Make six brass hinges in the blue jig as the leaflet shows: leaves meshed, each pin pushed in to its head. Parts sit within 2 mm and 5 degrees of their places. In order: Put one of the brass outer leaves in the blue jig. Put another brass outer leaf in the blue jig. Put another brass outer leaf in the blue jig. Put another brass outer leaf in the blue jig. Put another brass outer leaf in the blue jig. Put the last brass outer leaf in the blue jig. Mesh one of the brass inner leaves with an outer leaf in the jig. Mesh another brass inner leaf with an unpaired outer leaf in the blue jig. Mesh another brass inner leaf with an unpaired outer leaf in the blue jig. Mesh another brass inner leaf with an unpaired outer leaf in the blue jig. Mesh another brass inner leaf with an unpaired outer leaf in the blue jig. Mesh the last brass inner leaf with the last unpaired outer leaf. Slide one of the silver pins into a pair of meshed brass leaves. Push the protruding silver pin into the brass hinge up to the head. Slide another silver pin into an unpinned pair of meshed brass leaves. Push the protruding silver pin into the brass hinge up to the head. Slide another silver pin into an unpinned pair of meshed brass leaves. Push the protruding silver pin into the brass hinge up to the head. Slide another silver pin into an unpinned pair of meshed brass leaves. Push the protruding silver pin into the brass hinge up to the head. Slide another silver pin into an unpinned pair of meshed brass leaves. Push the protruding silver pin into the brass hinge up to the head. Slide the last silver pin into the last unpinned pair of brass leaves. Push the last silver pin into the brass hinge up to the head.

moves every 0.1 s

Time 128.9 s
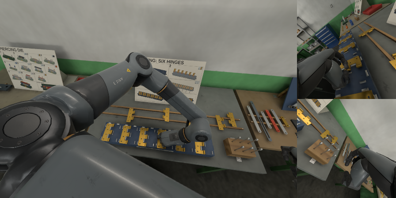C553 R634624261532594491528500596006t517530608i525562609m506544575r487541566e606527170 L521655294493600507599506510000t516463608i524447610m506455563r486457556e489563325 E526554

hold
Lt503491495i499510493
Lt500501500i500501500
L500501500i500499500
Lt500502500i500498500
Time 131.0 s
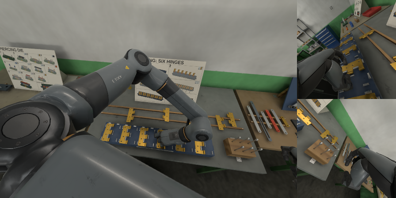C553 R634624261532594491528500596006t517530608i525562609m506544575r487541566e606527170 L520652294492600506599507508017t518477607i526431609m506456574r487460566e488561326 E526554

L484477505495509501500
L478478510494513501500
L474480517493515501500
L472484524493517501500
L471488528493517501500
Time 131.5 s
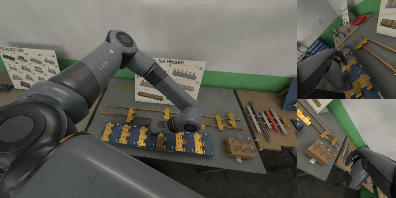C553 R634624261532594491528500596006t517530608i525562609m506544575r487541566e606527170 L507640302491600496598508479017t518477607i526431609m506456574r487460566e476549332 E526554

L472491532494517500500
L472493536495517499500
L472495538495518499500
L472497540495518499500
L472498541496518499500
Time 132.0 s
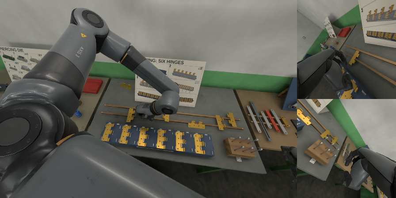C553 R634624261532594491528500596006t517530608i525562609m506544575r487541566e606527170 L494638320491599489587503451017t518477607i526431609m506456574r487460566e457538335 E526554

L472500543497518498500e464480496
L473501544497518498500e464481494
L473501544497518498500e464485492
L473503545497518498500e463489490
L473504546498518497500e466491489
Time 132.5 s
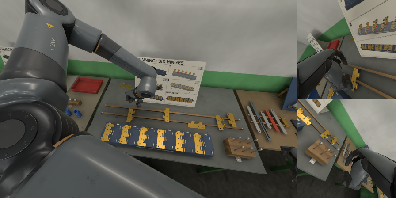C553 R634624261532594491528500596006t517530608i525562609m506544575r487541566e606527170 L479639343491599486566496425017t518477607i526431609m506456574r487460566e437529332 E526554

L473505546499518497500
L473505545499518497500
L473507545499518497500
L475508545500518497500
L475509545501518497500e478510491
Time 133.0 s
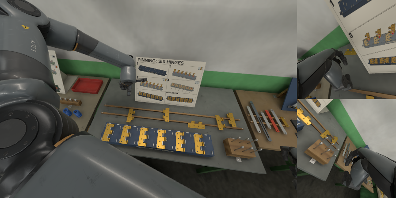C553 R634624261532594491528500596006t517530608i525562609m506544575r487541566e606527170 L466642368491599486538491408017t518477607i526431609m506456574r487460566e423529326 E526554

L476510544502518497500
L475512542502518497500
L476513541502518497500
L478515539503518496500
L480517536505518496500
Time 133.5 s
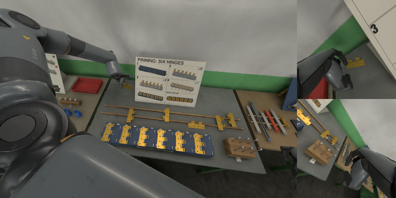C553 R634624261532594491528500596006t517530608i525562609m506544575r487541566e606527170 L452650392492599493501493400017t518477607i526431609m506456574r487460566e417535324 E526554

L483518530505517497500e500520503
L486517523505515497500e497522501
L489514517505511497500e495521499
L493511510504507498500e495517498
L497507505503504498500
